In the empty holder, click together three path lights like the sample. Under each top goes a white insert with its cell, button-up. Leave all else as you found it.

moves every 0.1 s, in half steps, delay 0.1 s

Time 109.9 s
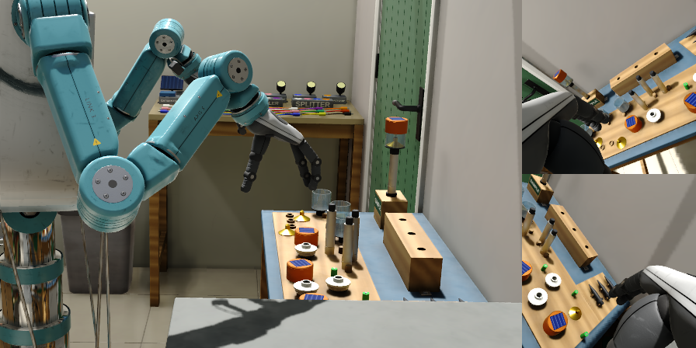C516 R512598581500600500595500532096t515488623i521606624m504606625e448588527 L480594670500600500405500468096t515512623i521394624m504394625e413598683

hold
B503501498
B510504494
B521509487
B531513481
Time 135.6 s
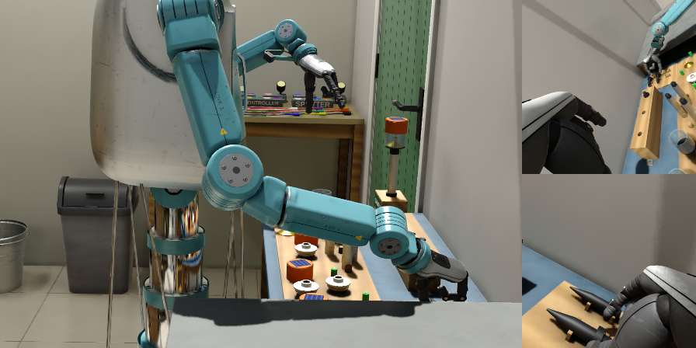C516 R589656587511593534599488501019t515523624i515571625m507543574e492592567 L545591737517597480439526575072t515512623i515395624m506456574e461580778

R500510500t500504500i500496500
R500504500t500504500i500496500
Rt500499500i500496500
Rt500501500i500499500
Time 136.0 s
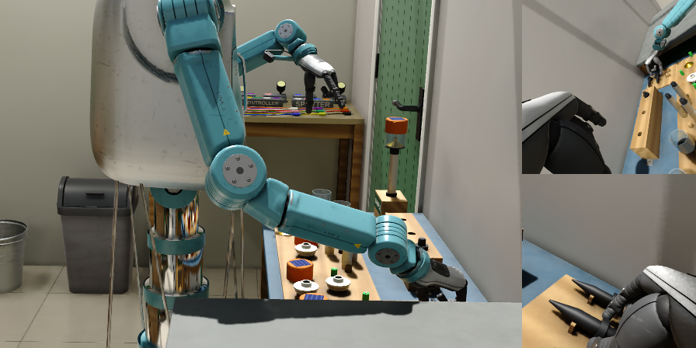C516 R589659587511593534599488501014t515527625i515567625m507543574e493592568 L545591737517597480439526575072t515512623i515395624m506456574e461580778

Rt500505499i501496499
Rt500510498i501493498m500500497
Rt501512497i501491497
Ri501491498m500500497
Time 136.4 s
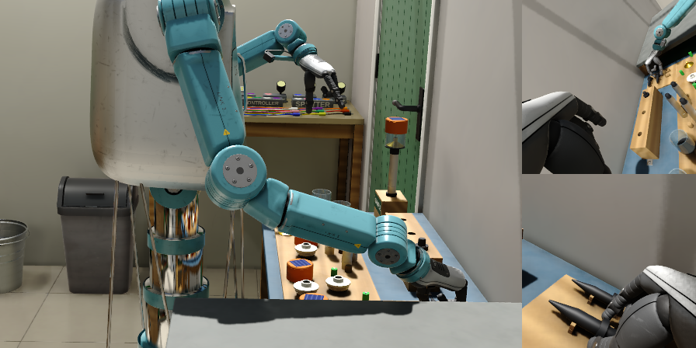C516 R589659587511593534599488501012t515527624i516566625m507543573e493592568 L545591737517597480439526575072t515512623i515395624m506456574e461580778

Ri501491498m500500497
Rm500500497
Rm500500497
Rm500500497
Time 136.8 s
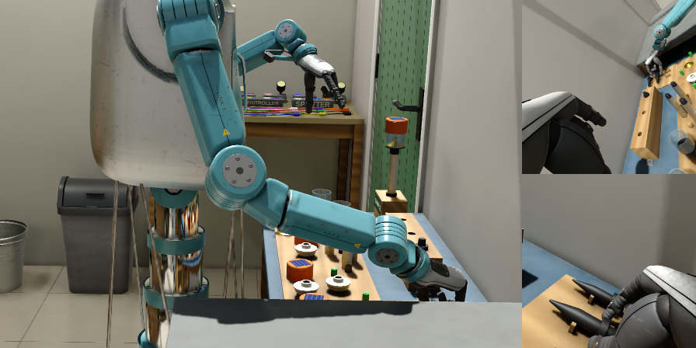C516 R589659587511593534599488501011t515528624i515566625m507543569e493592568 L545591737517597480439526575072t515512623i515395624m506456574e461580778

hold
Rm500500497
R502490500
R502476500
R500460510496496500500m500501498
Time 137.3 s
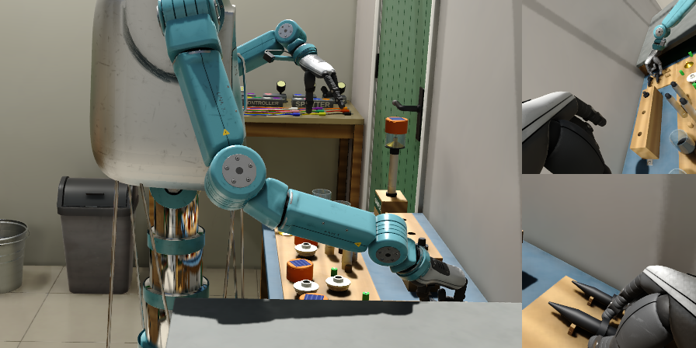C516 R589657587511593534599488501011t515528624i515566625m507544565e493592568 L545591737517597480439526575072t515512623i515395624m506456574e461580778

R500448524490490502500
R501436542484484502500
R503432560478480500500
R503428568474476500500
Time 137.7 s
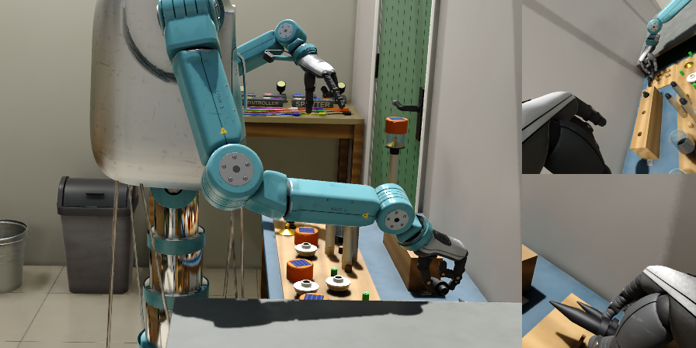C516 R589646594508596526599489511012t515529624i515566625m507544563e492591566 L545591737517597480439526575072t515512623i515395624m506456574e461580778

R503426570474474500500
R503430572474474498500
R503434574474476496500
R505442574474476496500
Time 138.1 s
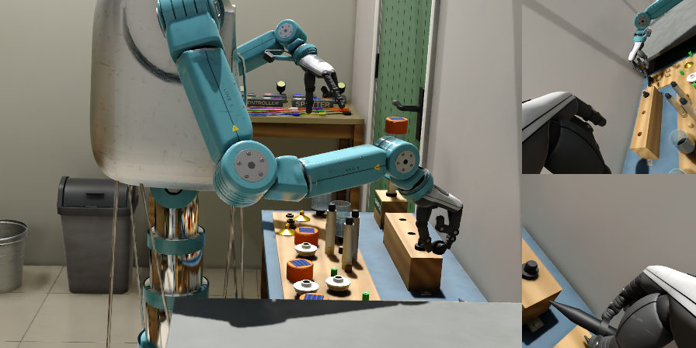C516 R590631608507599508595491530012t515529624i515566625m507545563e497590567 L545591737517597480439526575072t515512623i515395624m506456574e461580778

R507452576474476494500
R509468580474476492500
R511482582474476492500
R515496586476476492500
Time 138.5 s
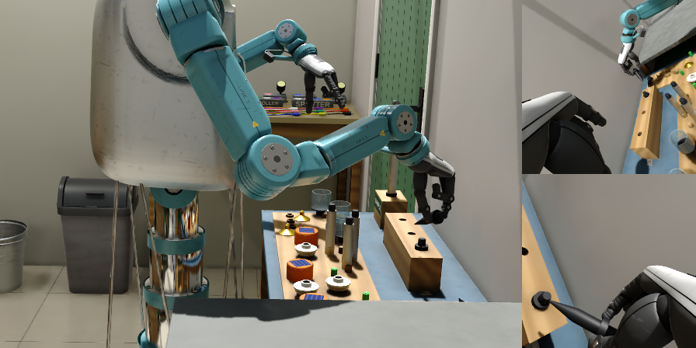C516 R592622624512599490588494548012t515529624i515566625m507545563e506589574 L545591737517597480439526575072t515512623i515395624m506456574e461580778

R519508590476476490500
R521518592476478488500
R521524590478478486500
R519524580480480488500
